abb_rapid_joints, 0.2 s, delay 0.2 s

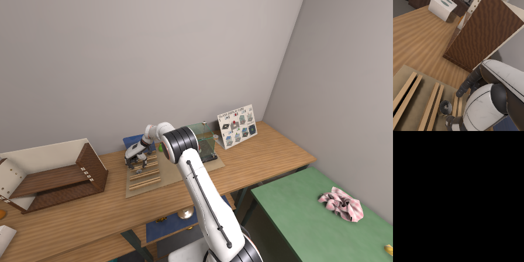R joints -13 47 74 31 61 -111, 706 295 73, 0 4 -100, 18 98 4, 30, tips 21 31 177, 21 102 179, 9 62 105, -14 57 94, -30 55 85. Torso joints 588. Base. Camera 25 127 791, 76 -28 -59, -35 -94 0
MoveAbsJ [-13.1,47.2,74.2,31.3,60.7,-111.0], vmax, fine, tool0;
g_MoveTo 30.0;
Set_thumb [21.2,30.7,176.9];
Set_index [21.3,102.3,178.6];
Set_middle [9.0,61.7,105.2];
Set_ring [-13.9,57.0,93.7];
Set_little [-30.5,55.4,84.7];
Set_torso [588.2];
Set_base [0.0,0.0,0.0];

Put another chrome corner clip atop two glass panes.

MoveAbsJ [-13.3,47.1,75.3,32.3,60.2,-116.3], vmax, fine, tool0;
Set_thumb [21.1,30.0,176.9];
Set_index [21.1,101.7,178.6];
Set_middle [8.7,62.3,105.3];
Set_ring [-14.0,57.2,93.8];
Set_little [-29.8,55.8,83.9];
Set_base [0.0,0.1,0.0];
